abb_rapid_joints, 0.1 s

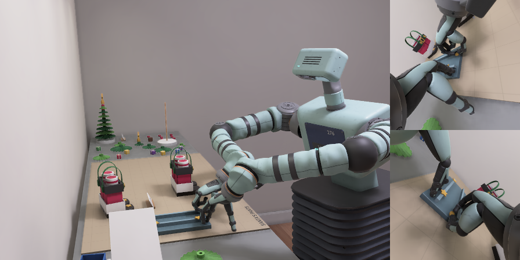R joints 95 33 -77 90 65 -105 129, 645 -26 25, 22 -5 -97, 94 -24 23, 3, tips 15 28 90, 15 49 92, 5 37 53. L joints 101 51 -88 76 127 -48 -16, 647 80 31, 1 -1 -100, -42 91 -1, 81, tips 13 11 103, 18 -88 105, 3 -90 105. Torso joints 124. Base. Camera 1199 1019 539, -45 -87 -20, -89 46 -3
T_ROB_R: MoveAbsJ [94.9,32.8,-77.3,89.9,65.5,-105.1,129.5], vmax, fine, tool0;
T_ROB_R: g_MoveTo 2.8;
T_ROB_R: Set_thumb [14.7,27.9,90.1];
T_ROB_R: Set_index [15.1,49.2,91.8];
T_ROB_R: Set_middle [5.3,37.4,53.1];
T_ROB_L: MoveAbsJ [101.2,51.1,-87.6,76.4,127.5,-48.4,-16.1], vmax, fine, tool0;
T_ROB_L: g_MoveTo 80.6;
T_ROB_L: Set_thumb [12.7,10.7,103.1];
T_ROB_L: Set_index [17.7,-87.9,104.6];
T_ROB_L: Set_middle [3.3,-89.9,105.0];
Set_torso [124.2];
Set_base [0.0,0.0,0.0];

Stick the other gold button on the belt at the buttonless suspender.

T_ROB_R: MoveAbsJ [95.2,32.7,-77.0,89.7,65.8,-105.3,129.3], vmax, fine, tool0;
T_ROB_R: g_MoveTo 0.5;
T_ROB_R: Set_thumb [15.6,33.8,87.1];
T_ROB_R: Set_index [16.5,44.6,88.7];
T_ROB_R: Set_middle [5.4,36.9,53.3];
T_ROB_L: MoveAbsJ [101.3,50.4,-88.0,75.6,127.7,-49.1,-15.9], vmax, fine, tool0;
T_ROB_L: Set_thumb [12.8,10.3,103.6];
T_ROB_L: Set_index [17.7,-89.7,104.9];
T_ROB_L: Set_middle [3.4,-91.0,105.1];
Set_base [0.1,-0.1,0.0];
